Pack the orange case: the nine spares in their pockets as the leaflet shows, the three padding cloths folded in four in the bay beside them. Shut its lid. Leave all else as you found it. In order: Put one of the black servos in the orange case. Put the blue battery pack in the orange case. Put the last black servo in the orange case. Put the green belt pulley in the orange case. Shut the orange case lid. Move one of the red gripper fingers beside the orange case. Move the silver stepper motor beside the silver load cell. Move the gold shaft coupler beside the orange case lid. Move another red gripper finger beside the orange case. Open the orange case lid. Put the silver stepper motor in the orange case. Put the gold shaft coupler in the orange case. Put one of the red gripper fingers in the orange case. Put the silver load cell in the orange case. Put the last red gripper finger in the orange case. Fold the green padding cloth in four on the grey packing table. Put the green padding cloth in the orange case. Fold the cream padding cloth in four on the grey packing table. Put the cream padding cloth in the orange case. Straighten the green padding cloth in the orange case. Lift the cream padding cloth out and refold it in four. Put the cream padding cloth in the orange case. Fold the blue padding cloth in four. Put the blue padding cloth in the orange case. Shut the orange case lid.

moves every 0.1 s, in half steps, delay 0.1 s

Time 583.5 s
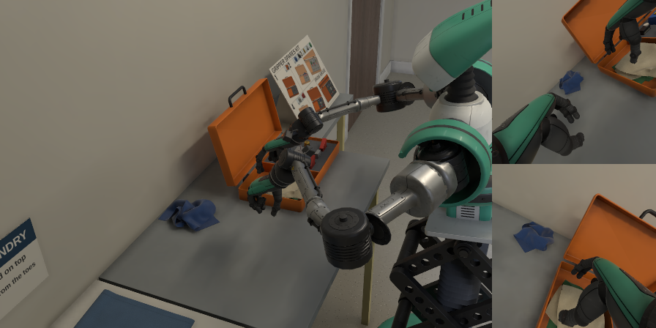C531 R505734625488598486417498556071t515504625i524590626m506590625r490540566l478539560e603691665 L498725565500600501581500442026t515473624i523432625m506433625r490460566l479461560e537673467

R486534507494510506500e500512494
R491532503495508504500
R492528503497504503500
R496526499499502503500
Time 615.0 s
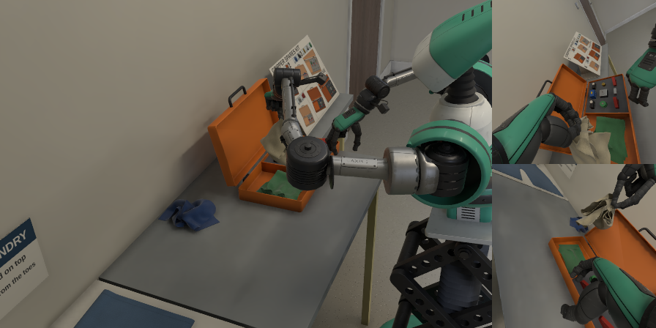C531 R565725643501600499402501482052t515513625i524581626m506580625r490540566l479539559e667665676 L515687627498600508516508402000t517457622i523447623m506444624r490457556l478458551e522660516

B485544501
B483549501
B482552500
B482553500
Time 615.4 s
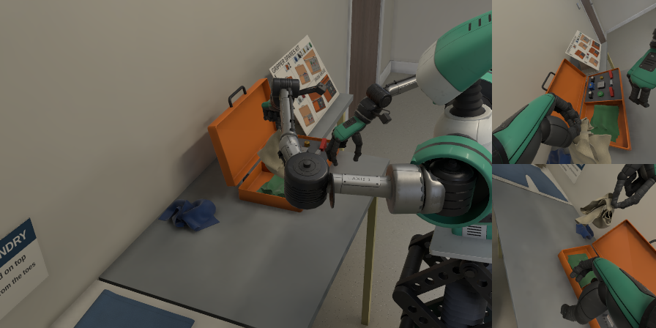C531 R563725624501600499402501482052t515513625i524581626m506580625r490540566l479539559e665665658 L512687608498600509517509402000t517457622i523447623m506444624r490457556l478458551e520660498

B482552501
B483549501
B485544500
B488536500
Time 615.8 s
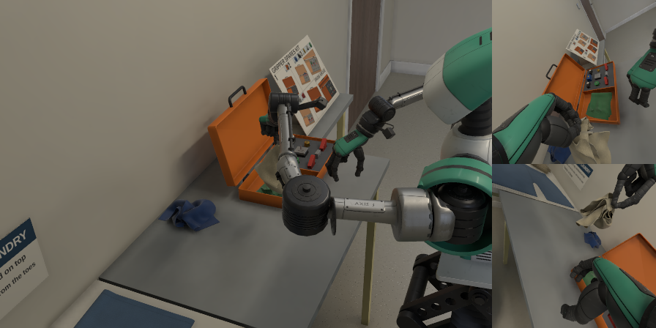C531 R560725602501600500402501482052t515513625i524581626m506580625r490540566l479539559e662665637 L509687586498600509517509402000t517457622i523447623m506444624r490457556l478458551e518660476

B491528500
B494517500
B497508500
hold
